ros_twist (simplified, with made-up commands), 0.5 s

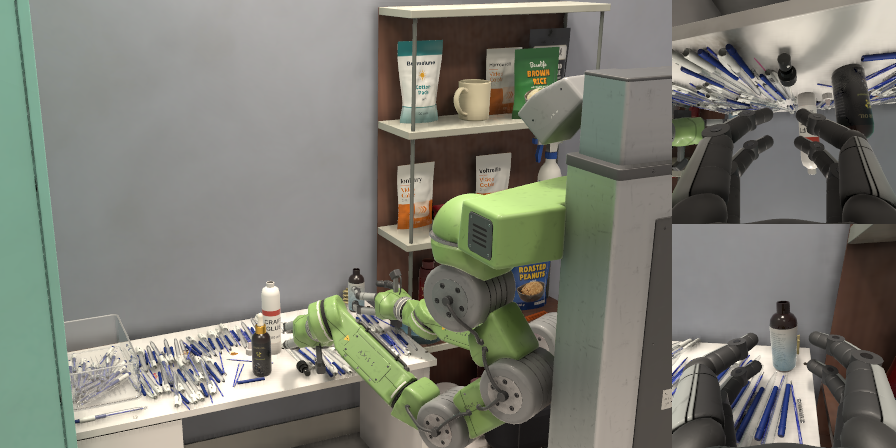R 803 41 63, 99 14 -9, 14 -99 0, 56, tips 18 -36 146, 18 36 146, -18 36 146, -18 -36 146. L 576 296 84, 84 -12 -53, 18 98 6, 25, tips 18 20 147, 18 -20 146, -18 -20 147, -18 21 147. Camera -1031 901 867, 88 -37 -29, -39 -92 -1

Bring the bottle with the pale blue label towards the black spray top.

right_twist: {linear: {x: 0.023, y: 0.003, z: -0.002}, angular: {x: 0.00, y: 0.00, z: 0.00}}
right_gripper: {position: 0.056}
right_thumb: {thumb_x: 0.000, thumb_y: 0.000, thumb_z: 0.000}
right_index: {index_x: 0.000, index_y: 0.000, index_z: 0.000}
right_middle: {middle_x: 0.000, middle_y: 0.000, middle_z: 0.000}
right_ring: {ring_x: 0.000, ring_y: 0.000, ring_z: 0.000}
left_twist: {linear: {x: 0.000, y: 0.000, z: 0.000}, angular: {x: 0.00, y: 0.00, z: 0.00}}
left_gripper: {position: 0.025}
left_thumb: {thumb_x: 0.000, thumb_y: 0.000, thumb_z: 0.000}
left_index: {index_x: 0.000, index_y: 0.000, index_z: 0.000}
left_middle: {middle_x: 0.000, middle_y: 0.000, middle_z: 0.000}
left_ring: {ring_x: 0.000, ring_y: 0.000, ring_z: 0.000}
